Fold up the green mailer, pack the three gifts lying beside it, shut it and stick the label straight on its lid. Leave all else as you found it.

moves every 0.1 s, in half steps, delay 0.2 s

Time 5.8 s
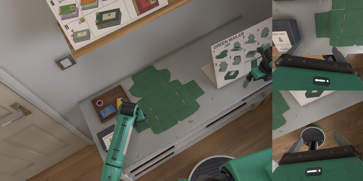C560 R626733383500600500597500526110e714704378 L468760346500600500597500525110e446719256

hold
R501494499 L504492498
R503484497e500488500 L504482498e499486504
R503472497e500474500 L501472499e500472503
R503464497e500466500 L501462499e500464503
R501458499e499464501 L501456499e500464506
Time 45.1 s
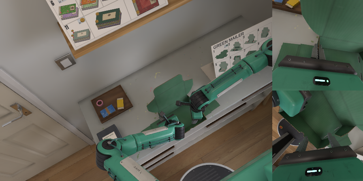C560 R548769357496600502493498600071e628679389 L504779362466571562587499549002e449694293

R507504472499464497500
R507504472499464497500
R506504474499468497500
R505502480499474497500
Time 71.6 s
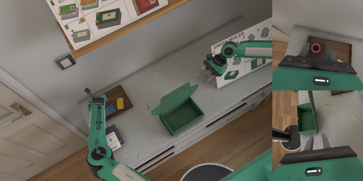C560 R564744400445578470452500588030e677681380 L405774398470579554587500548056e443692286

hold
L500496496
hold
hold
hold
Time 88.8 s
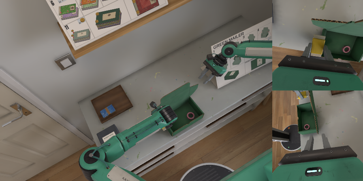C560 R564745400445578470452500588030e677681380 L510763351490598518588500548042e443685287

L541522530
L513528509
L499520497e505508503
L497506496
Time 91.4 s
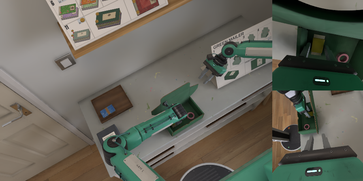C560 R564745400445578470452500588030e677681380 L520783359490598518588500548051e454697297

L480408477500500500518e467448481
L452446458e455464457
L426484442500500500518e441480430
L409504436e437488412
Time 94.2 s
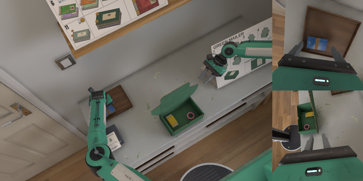C560 R564744400445578470452500588030e677681380 L418775383489598518585500552101e443690286

L502512496
L502526496
L501542498
L500550500
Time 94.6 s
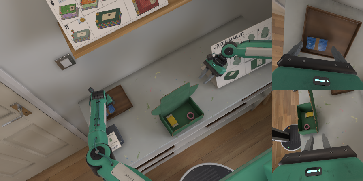C560 R564744400445578470452500588030e677681380 L418777383489598517585500552104e444692287

L501544498
L500528496
L502512496
hold
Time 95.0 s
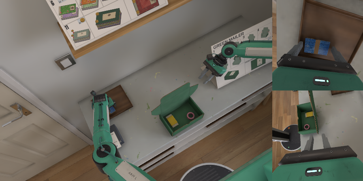C560 R564745400445578470452500588030e677681380 L418787383489598517585500552104e449698290

hold
L500498496500500500493
hold
L502498496500498500493
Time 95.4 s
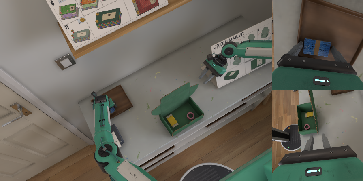C560 R564744400445578470452500588030e677681380 L418788383489598518585500552104e449698290

hold
L501496498500500500493
hold
hold
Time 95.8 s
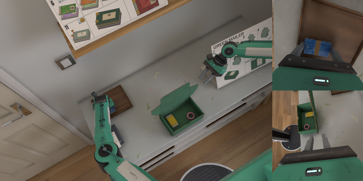C560 R564744400445578470452500588030e677681380 L418788383489598517585500553089e449698290

hold
L502482496502500501493
L502462496e487476498
L508434493e475456487
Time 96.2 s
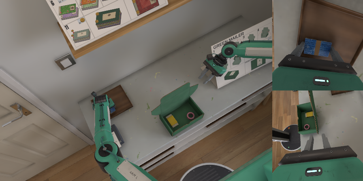C560 R564745400445578470452500588030e677681380 L418787383489598518585500553089e448698290

L520416488
L547430470499502497500
L573456454
L588476446
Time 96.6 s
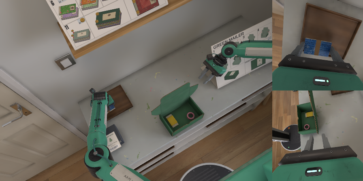C560 R564744400445578470452500588030e677681380 L423772380489598518585500552089e440687282

L591484443500502500500e476480463
L594488442e482482473
L593488444498502499500e487490473
L594488442e490494479
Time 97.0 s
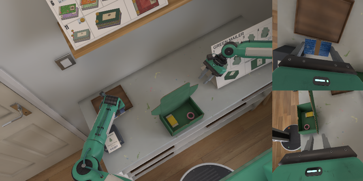C560 R564744400445578470452500588030e677681380 L443768369489598519586500551089e434682272

L593488444e494496486
L591488443498502499500e495496488
L594488442e496496494
L591488445500502500500e500502500
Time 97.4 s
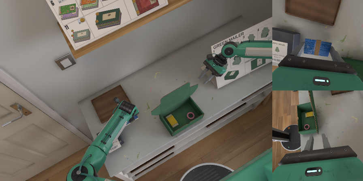C560 R564744400445578470452500588030e677681380 L463766357489598518586500550089e431680267

L592488446e501504503
L596490452501502498500e506506514
L599490463e516506535
L602492484498502499500
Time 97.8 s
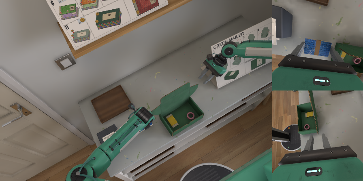C560 R564744400445578470452500588030e677681380 L483764346489598519587500549089e432680268

L601494508
L598498532
L591498550e560512591
L587498559
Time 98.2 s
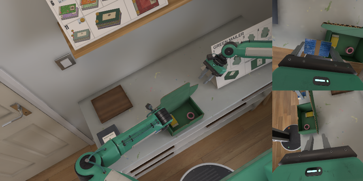C560 R564745400445578470452500588030e677681380 L505763347490598518587500548089e440684282

L586498561
L586500561
L583500562e576510572
L577506557
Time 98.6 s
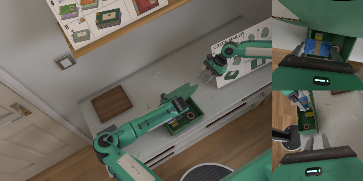C560 R564745400445578470452500588030e677681380 L524763361490598518587500549089e454687301

L569512550
L539522529
L512526508
L499518497
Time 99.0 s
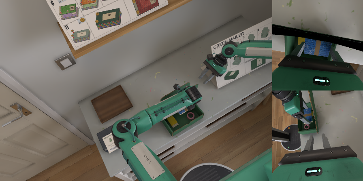C560 R564745400445578470452500588030e677681380 L538766372490598517587501549089e468690312

L497504496
hold
hold
L499512497
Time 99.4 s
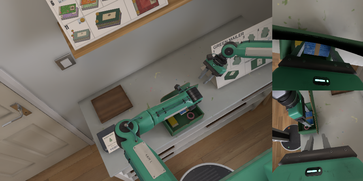C560 R564744400445578470452500588030e677681380 L538769372490598518588500548089e469692311

L497526496
L495548497e508524497
L495562502e514530498
L495562506e518532500
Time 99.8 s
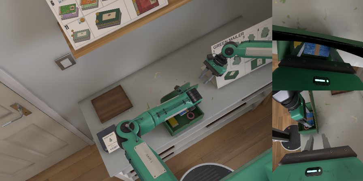C560 R564744400445578470452500588030e677681380 L538775372490598518587500548089e470695311

L494554508
L495538506
L495524502
L496516498
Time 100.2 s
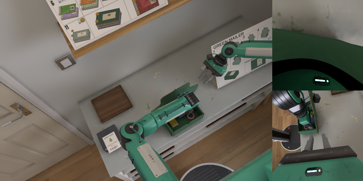C560 R564745400445578470452500588030e677681380 L537786374490598518588500548090e472701311

L499506497502500501510
L499506497500500500509
hold
hold
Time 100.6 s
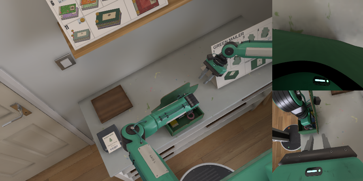C560 R564745400445578470452500588030e677681380 L537789375490598519587500548098e473702310

hold
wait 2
L500480496
L501460494
L502432492e487462507
